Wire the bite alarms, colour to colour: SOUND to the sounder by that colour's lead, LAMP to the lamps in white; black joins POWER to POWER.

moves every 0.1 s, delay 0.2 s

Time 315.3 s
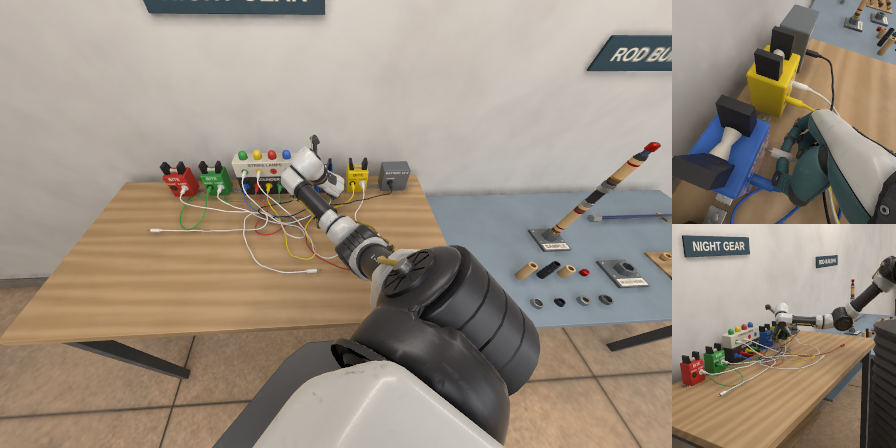C550 R495644413478589540597522505001t518535606i520556608m507545563r490543556l478542551e516607320 E449549

R498497503499503500500t503523485i504478483
R498497505499504500500m499500500r500501499
R498497507499505500500m500501499l500500499
R498497508499506500500t504523486
R498497508499505500500
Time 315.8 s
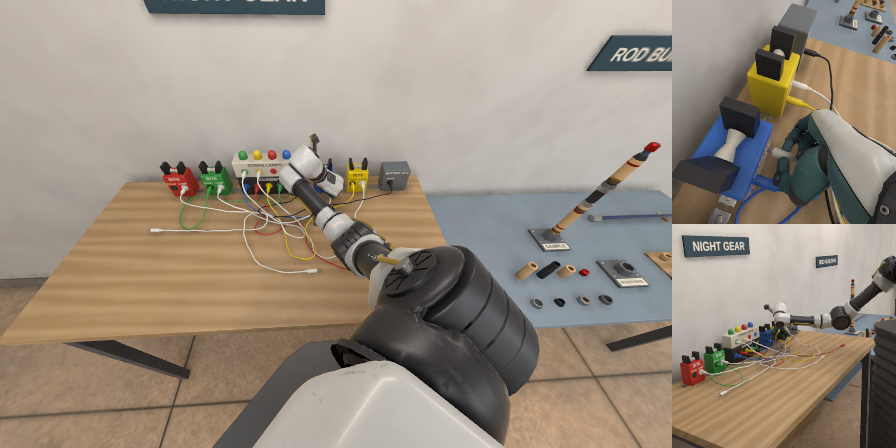C550 R495644414479589540598522501000t517536606i519556608m506545563r490543556l478542552e513606321 E449549

R499497509
R499497510
hold
hold
hold
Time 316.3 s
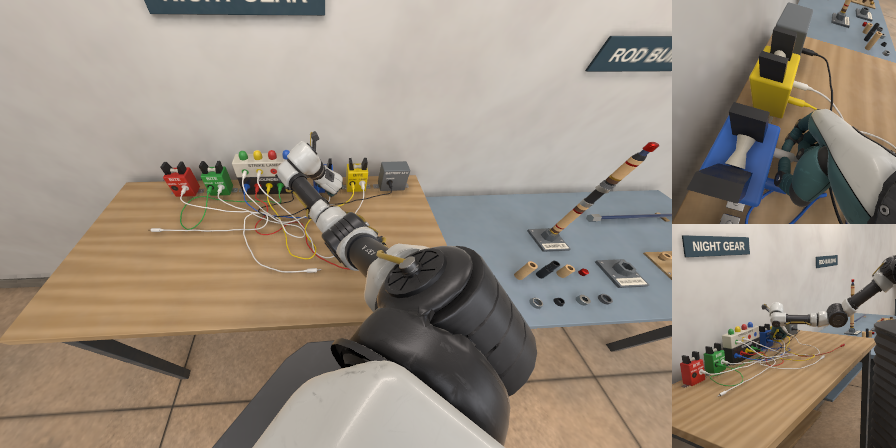C550 R495644417482590539597522495000t515536606i519556608m507545563r490543556l478542551e508602325 E449549

R500498502500500500500t503512494i503487493
R500498499t500501500i500499500
Rt500498500i500502500
R500498498t500496501i500504500
R502495495t501492500i499509499m500499503r500499502l500499501
R505490489501498501500t502491500i499508499m500499506r500498505l501497503
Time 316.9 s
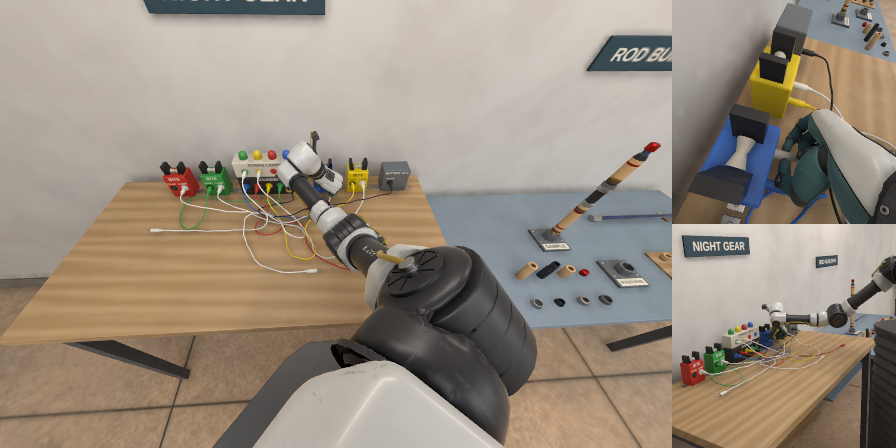C550 R495644416482590539597522495003t515534606i518558608m507545563r490543556l478542551e509602324 E449549

R509487481500491502500t502494500i499505500r500499504l501498505
R511485473499482502500t502500500i500501500m500500506r500497504
R510488472496473500500t501503500i500499500m500499505r500498504
R508490476494467499500i500499500m500499505l501500502
R505492481493464497500r500500502
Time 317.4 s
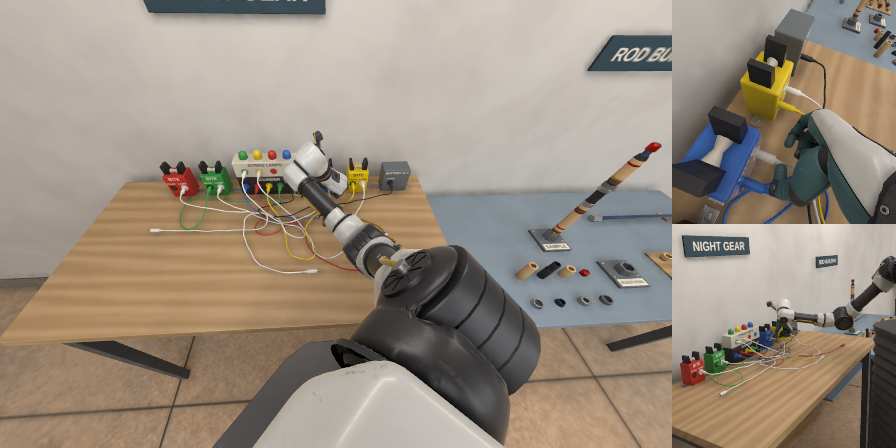C550 R498640408475590536597524509014t517527606i517566608m507544570r490540562l478539556e520607320 E449549

R502494485493464497500r500500502l500500502
R499495486492464496500l500500502
R498496486492464496500
R497496485492464496500r500501501
R497497485492463496500l500500501
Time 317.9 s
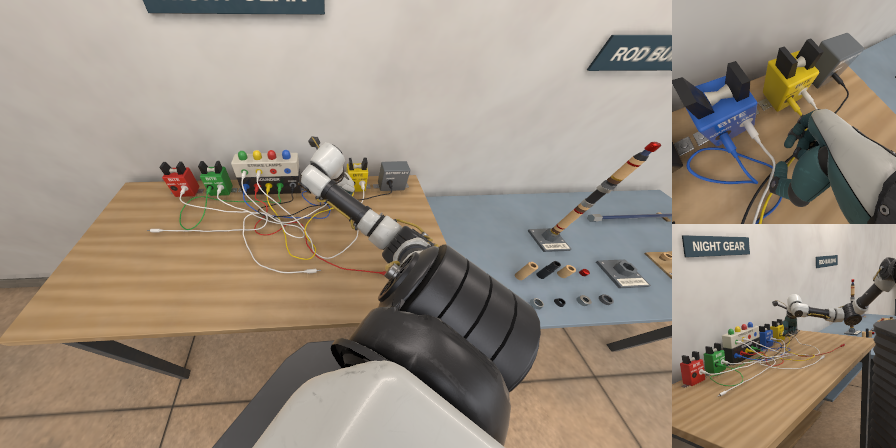C550 R499638399467594507578524559011t518529606i517566608m507543574r490540565l478539559e542606318 E449549

R496497484492464496500
R496498483492464497500
R496498482492464498500
R497499482492464498500
R497499481492464498500
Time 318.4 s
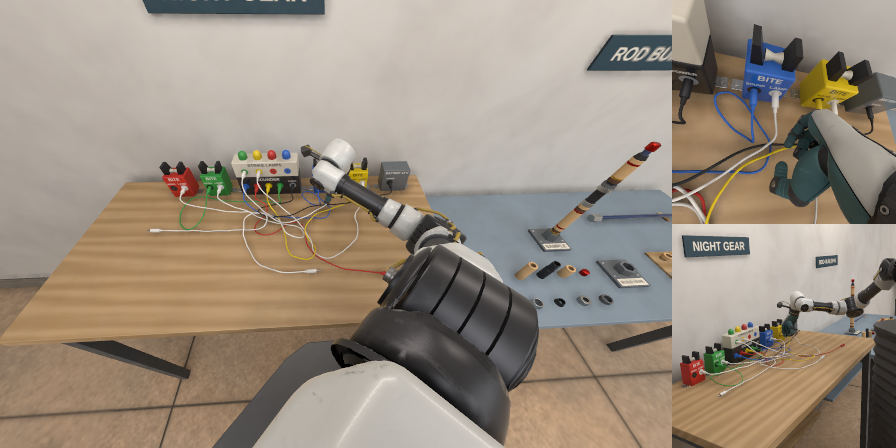C550 R497637391478595477533530589011t518529606i517566608m507543574r490540566l478539560e554599321 E449549

R497499480493464499500
R498499479493464501500
R499500478493464501500
R500500477493463502500
R501500477493464503500
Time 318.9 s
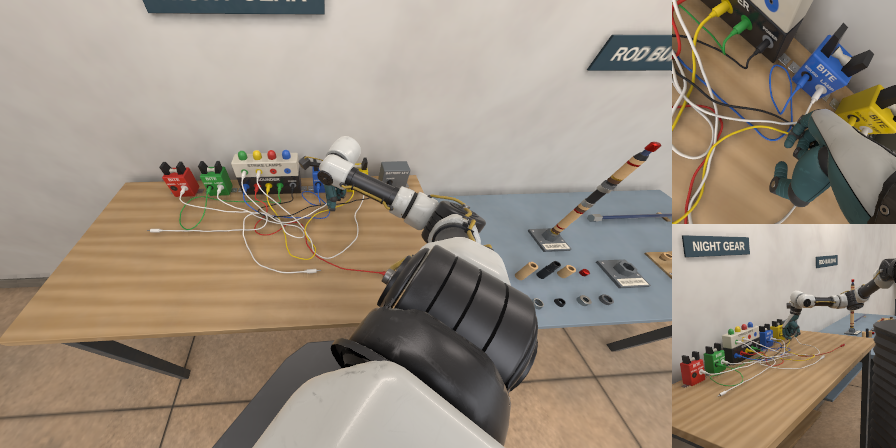C550 R497637381500591458479541589011t518529606i517566608m507543574r490540566l478539560e561590323 E449549

R502499477493464504500
R502499477493464505500t500498500i500501500
R503500475494464506500
R505500475494464507500
R506500474494464508500
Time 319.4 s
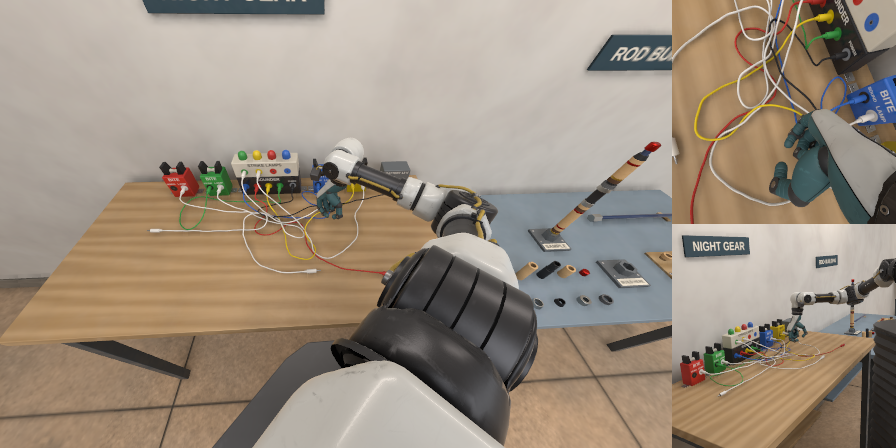C550 R499638370521586454431547556012t518528606i517566608m507543574r490540566l478539560e565584325 E449549

R506500474494464509500
R507500474494465509500
R508499473494465510500
R509498474494465511500
R510498473493465511500
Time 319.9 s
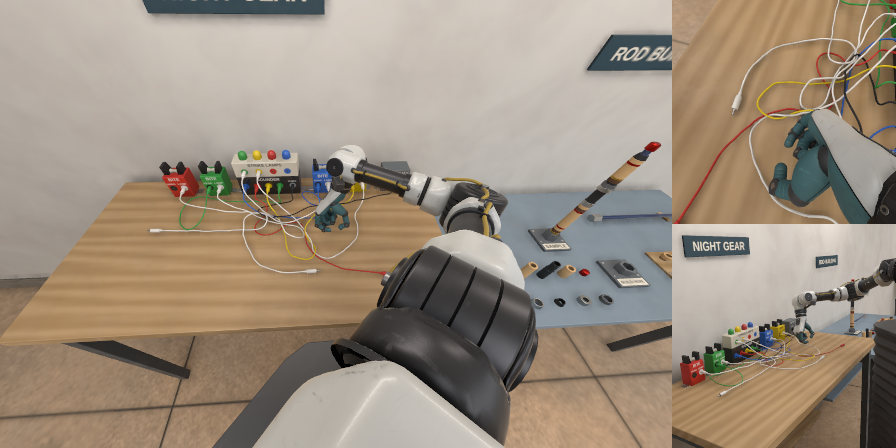C550 R502639359534586463408538503013t518527606i517567608m507543574r490540566l478539560e568580325 E449549

R510498473493465511500
R511498473493465512500
R513498472493465512500
R514497472493466512500
R514497472493468510500
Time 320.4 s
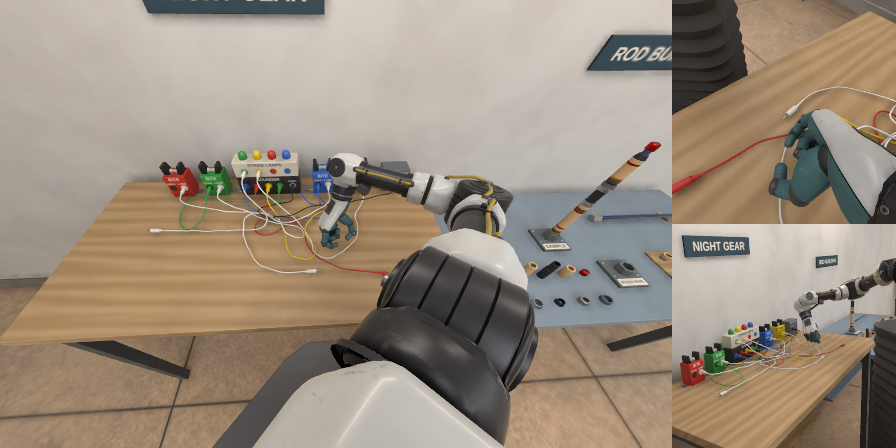C550 R507639347536590474417518447013t518527606i517567608m507543574r490540566l478539560e569577325 E449549

R513498472493472508500
R509499475495480505500
R506500478496487502500
R503500486
hold
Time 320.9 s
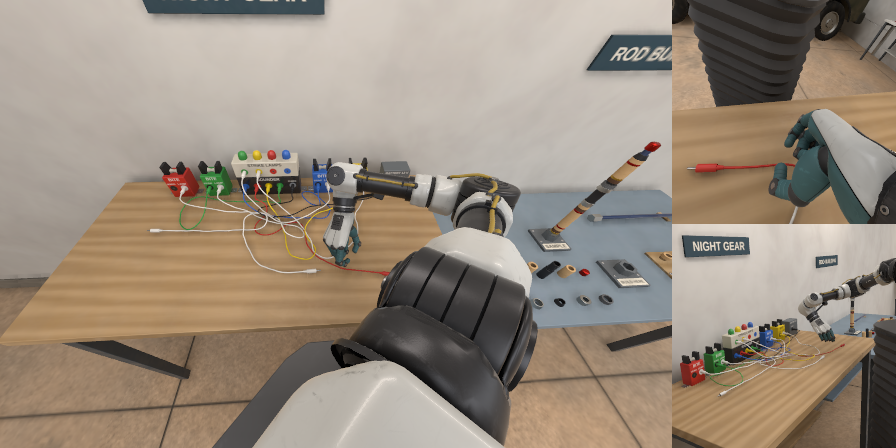C550 R513638334533592481447501415013t518527606i517567608m507543574r490540566l478539560e571575325 E449549

hold
R499498500500500500500
hold
B502501505
R499499499 B507504519
B514509537
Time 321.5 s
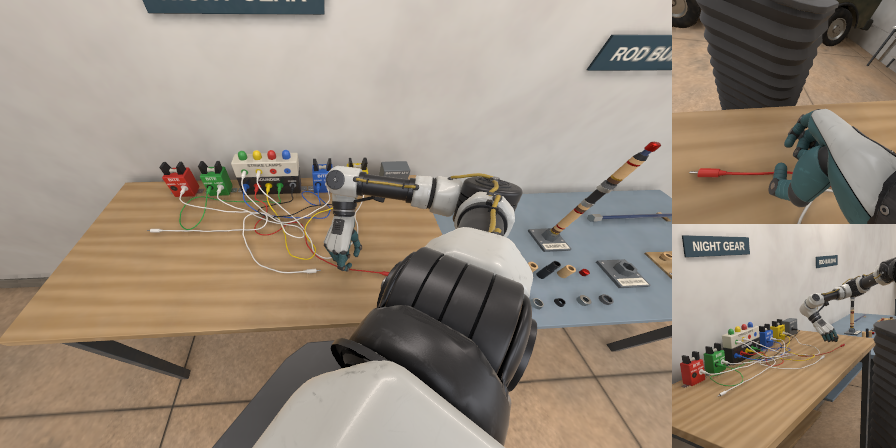C550 R514639332534592481450500413013t518527606i517567608m507543574r490540566l478539560e572575325 E449549

B519513552
B522514558
B521513554
B515509540
B507505521
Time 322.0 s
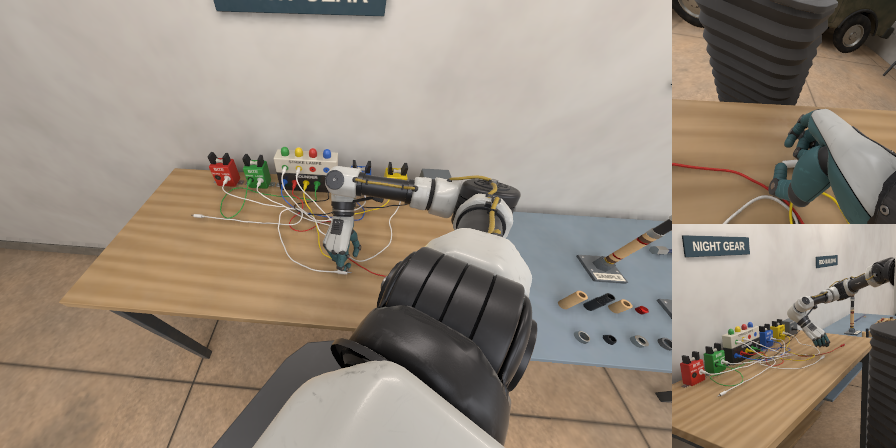C550 R513639332534592481450500413013t518527606i517567608m507543574r490540566l478539560e575576322 E449549

hold
hold
hold
hold
hold
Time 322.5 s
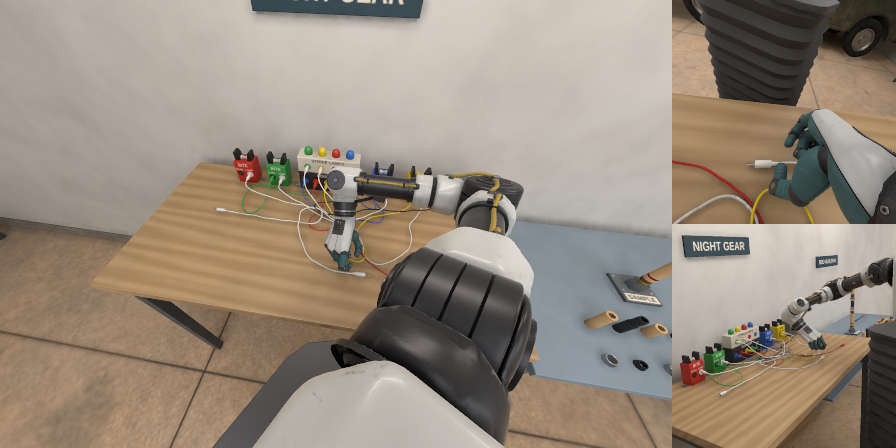C550 R514639332534592481450500413013t518527606i517567608m507543574r490540566l478539560e571574325 E449549

hold
hold
hold
hold
R503503497
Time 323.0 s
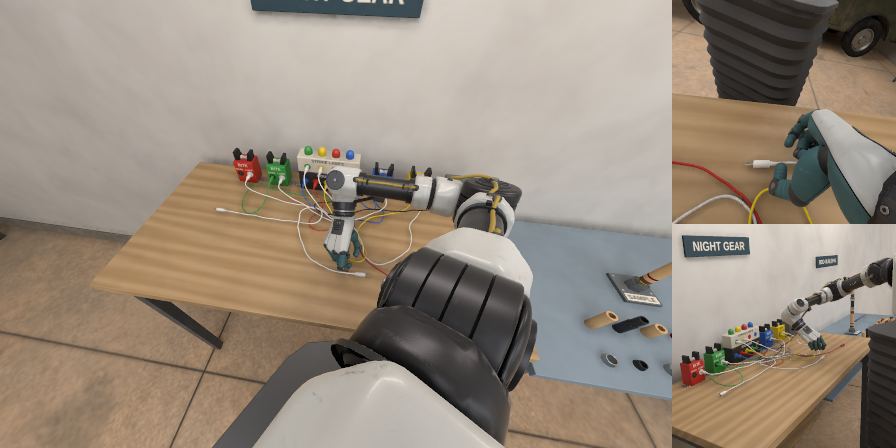C550 R514639332534592481450500413013t518527606i517567608m507543574r490540566l478539560e572575325 E449549

R506509496500501500500
R509517494500502500500
R511522493500503500500
R510526493
R508525494500502500500
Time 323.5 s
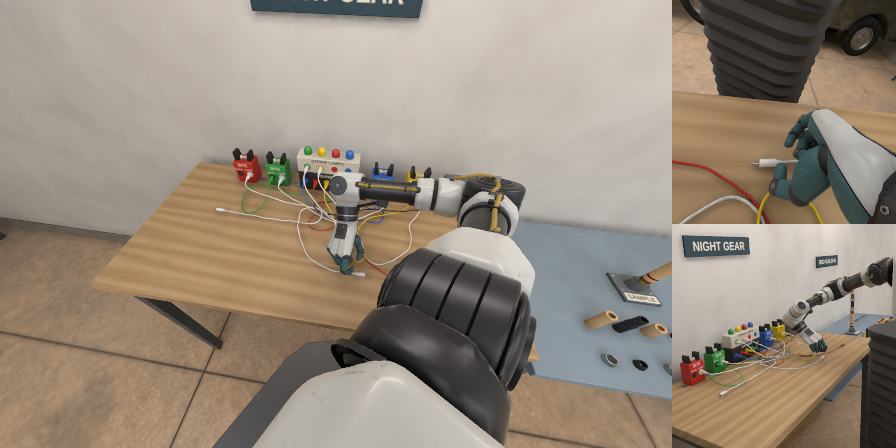C550 R516643331534592480449500414013t518527606i517567608m507543574r490540566l478539560e573574324 E449549

R505520496
R502514497
R500507498
hold
hold
